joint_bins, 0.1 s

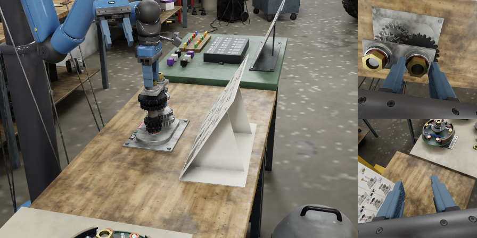R joints 8 6 139 -33 -105 -154, 459 -390 401, 42 -59 -68, -82 -58 0, 48. L joints -46 35 69 0 -104 -136, 469 -181 215, 0 0 -100, -3 -100 0, 42. Torso joints 829. Base. Camera 948 -1503 734, -26 87 -43, 96 27 -2

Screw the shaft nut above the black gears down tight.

128 128 128 128 128 128 129 128 128 128 128 128 172 114 128 128 128 128
